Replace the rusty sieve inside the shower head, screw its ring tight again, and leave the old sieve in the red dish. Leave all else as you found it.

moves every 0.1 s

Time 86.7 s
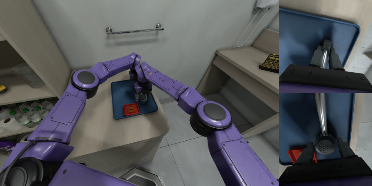C547 R503632359500600500592500540069e551574291 L494638396509600503597491523024e445569325 E516548

R500499500500427500500
R500500500500426500500
R500500500500426500500
R500500500500427500500
R500499500500427500500
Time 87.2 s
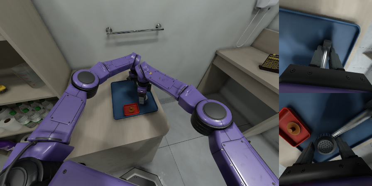C547 R503632359500600500512500599069e551572291 L494638396509600503597491523024e445569325 E516548

R500500500500427500500
R500500500500427500500
R500500500500428500500
R500500500500436500500
R500500500500447500500
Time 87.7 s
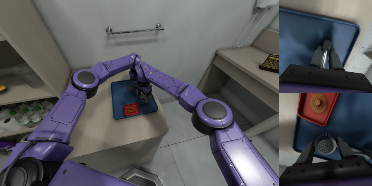C547 R503632360500600501423500564069e551571291 L494638396509600503597491523024e445569325 E516548

R500500500500466500500
hold
R500500500500494500500
R500500500500499500481
hold
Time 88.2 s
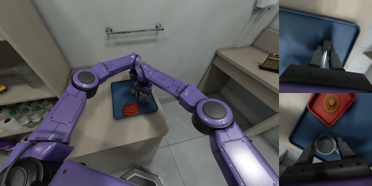C547 R503632360500600501411500546059e550571291 L494638396509600503597491523024e445569325 E516548

hold
hold
R500499499500502500500
R500500499500514500500
R500500499500529500500
R500500500500547500500e501506500
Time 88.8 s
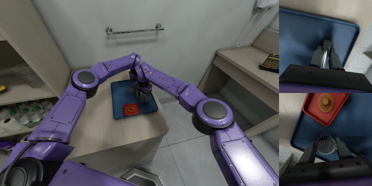C547 R503632359500600501418500557059e551571291 L494638396509600503597491523024e445569324 E516548

R500500500500560500500
R500500500500569500500
R501500500500572500500
R500500500500573500500
R500500499500573500500
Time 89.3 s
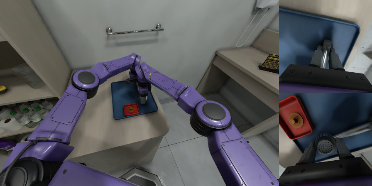C547 R503633360500600500506500600059e551573291 L494639396509600503597491523024e445569325 E516548

R500500499500573500500
R500500499500573500500
R500500500500573500500
R500500500500574500500
R500500500500574500500
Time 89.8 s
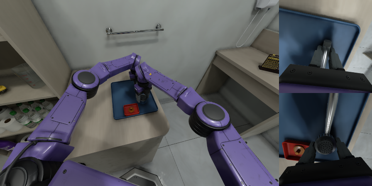C547 R503633360500600500589500545059e550575291 L494639396509600503597491523024e445569325 E516548

R500500500500573500500
R500500500500573500500
R500500500500573500500
R500500500500573500500
R500499500500573500500
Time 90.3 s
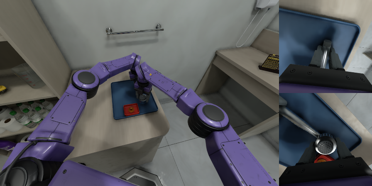C547 R503633360500600500584500446059e551576291 L494639396509600503597491523024e445569325 E516548

R500499499500574500500
R500500499500574500500
R500500499500573500500
R500499500500573500500e500508499
R500499500500573500500
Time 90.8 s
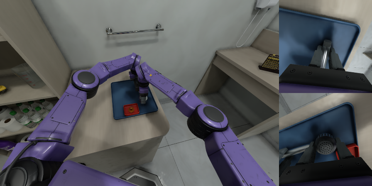C547 R503633359500600500496500400059e551578291 L494639396509600503597491522024e445569324 E516548

R500500500500572500500
R500499500500564500500
R500500500500553500500
R500499500500534500500
R500500500500518500500
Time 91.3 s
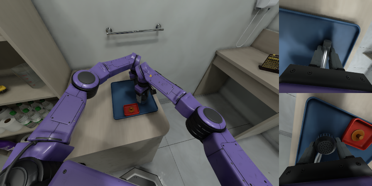C547 R503633360500600500427500431059e551581290 L494638396509600503597491523024e445569325 E516548

hold
hold
hold
hold
R500499499500500500510
hold
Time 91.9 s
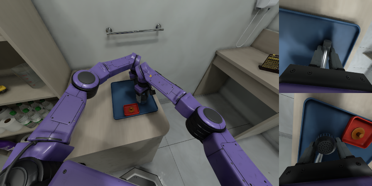C547 R503633360500600500425500434060e551581290 L494638396509600503597491523024e445569325 E516548

hold
hold
R500500500500492500500
R500500500500479500500
R500500500500462500500
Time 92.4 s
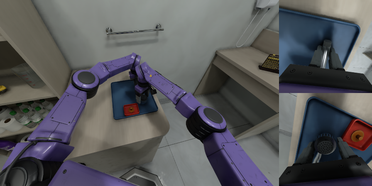C547 R503633359500600500434500425069e551581290 L494638396509600503597491523024e445569325 E516548

R500500500500447500500
R501500500500436500500
R500500500500430500500
R501500500500428500500
R500499500500428500500
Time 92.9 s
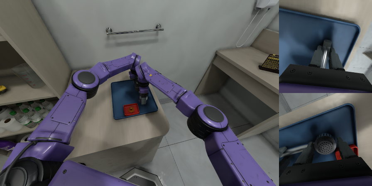C547 R503633359500600500520500402069e551578291 L494638396509600503597491523024e445569325 E516548

R500499500500428500500
R500500500500428500500
R500500500500428500500
R500500500500428500500
R500500500500428500500
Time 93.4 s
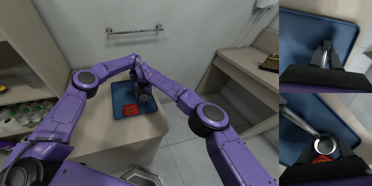C547 R503633359500600500594499466069e551576291 L494638396509600503597491523024e445569325 E516548

R500500500500428501500
R500500500500428501500
R500499500500428501500
R500500500500428500500
R500499500500428500500
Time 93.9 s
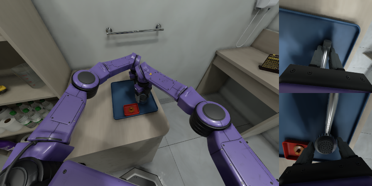C547 R503633359500600500584500554069e551574291 L494638396509600503597491523024e445569325 E516548

R500500500501428500500
R500499500500428500500
R501500500500428500500
R500500500500428500500
R500500500500428500500
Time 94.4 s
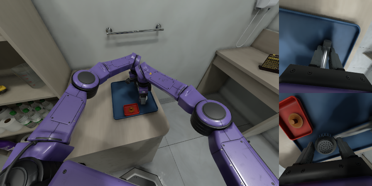C547 R503633359500600500487500599069e551573291 L494638396509600503597491523024e445569325 E516548

R500500500500428500500
R500500500500432500500
R500500500500441500500
R500500499500457500500
R500499500499475500500
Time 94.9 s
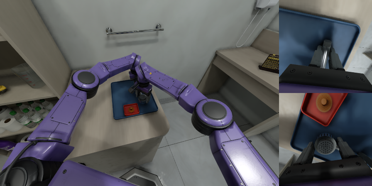C547 R503633359500600501418500557069e551571291 L494638396509600503597491523024e445569325 E516548

hold
R500500500
R500500499500500500481
hold
hold
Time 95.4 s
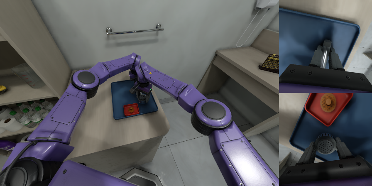C547 R503633359500600500415500552059e550571291 L494638396509600503597491523024e445569324 E516548

R500500500
R500500500500507500500
R500500500500520500500
R500500500500537500500
R500500500500554500500
R500500500500564500500e502505500
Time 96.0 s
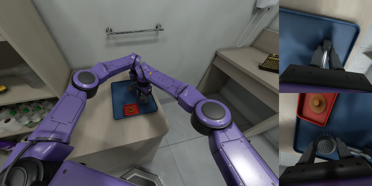C547 R503633359500600500430500572059e550572291 L494638396509600503597491523024e445569325 E516548

R500500500500569500500
R500500500500571500500
R500500500500572500500
R500500500500572500500
R500500500500572500500
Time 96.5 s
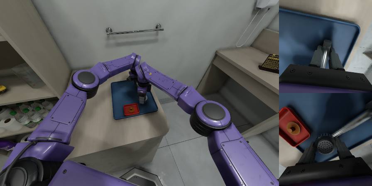C547 R503633360500600500531500595059e550573291 L494639396509600503597491523024e445569325 E516548

R500500500500572500500
R500500500500572500500
R501500500500572499500
R501500500500571499500
R501500500500571499500
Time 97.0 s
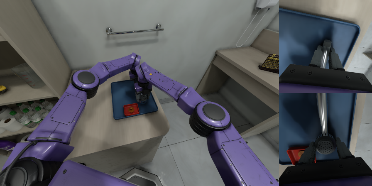C547 R503633360500600500597500523059e551575291 L494639396509600503597490523024e445569325 E516548

R500500499500572500500e502507499
R500500499500572500500
R500500499500572500500
R500500499500572500500
R500500500500572500500
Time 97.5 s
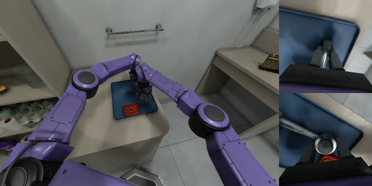C547 R503633359500600500571500429059e551577291 L494639396509600503597491523024e445569325 E516548

R500500500500572500500
R500500500500571500500
R500500500500568500500
R500500500500561500500
R500500500500550500500
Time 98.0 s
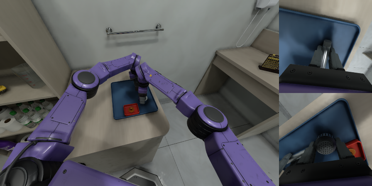C547 R503633360500600501481501402059e551579291 L494639396509600503597490523024e445569325 E516548

R500500500500537500500
R500500500500523500500
R500500499500512500500
hold
hold
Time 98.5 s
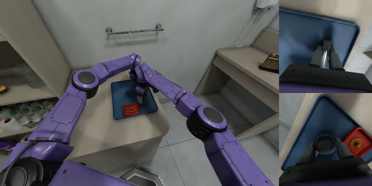C547 R503633359500600501450501413059e551580291 L494639396509600503597490522024e445569324 E516548

hold
hold
R501500500500505500500
R501500500500508500500
hold
hold
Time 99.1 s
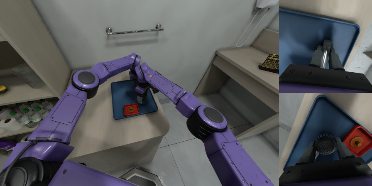C547 R503633359500600500445500416059e551580291 L494639396509600503597490522024e445569325 E516548

R500500500500503500500
hold
hold
hold
R500500501500502500519 L500499500500499500533
hold
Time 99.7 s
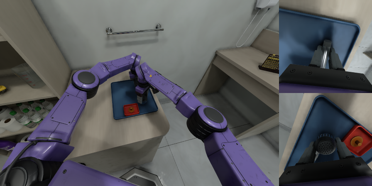C547 R503633359500600500444500417059e551580291 L494639396509600503597490522024e445569325 E516548

R500500500500501500500
hold
R500495499 L500496500
R500488500 L500488500
R500474500 L500475499
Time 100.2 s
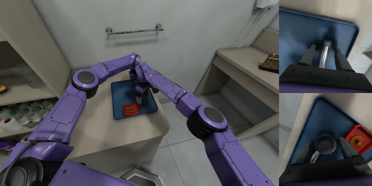C547 R503632359500600500443500418078e551579291 L494637396509600503597490523057e445568324 E516548

R500460500 L500460499
R501449496 L497449497500500500504
R503445489 L491445493
R508447478500500500509 L482447486499500500521
R513452466 L471452478
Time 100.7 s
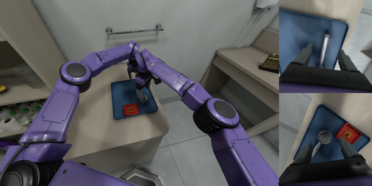C547 R504613357500600501443501418087e555570291 L492619394509600503597490523082e440558323 E516548

R515462461499500500503e547488496 L467462475499500500508
R514473465 L470473476
R509484475499500500500 L479484483
R505493487
hold
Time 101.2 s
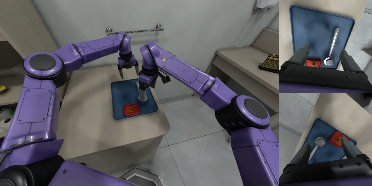C547 R508602345500600501443501418090e569566290 L482607386509600502597490523090e425549319 E516548

L499500499
hold
hold
hold
hold
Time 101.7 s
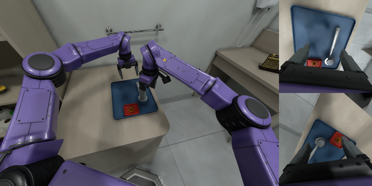C547 R508602344500600500443500418090e569566290 L481607386509600502597491523090e425549319 E516548

hold
hold
hold
hold
hold
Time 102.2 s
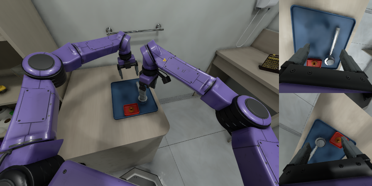C547 R508602344500600500443500418090e569566290 L481607386509600502597491523090e425549319 E516548

done
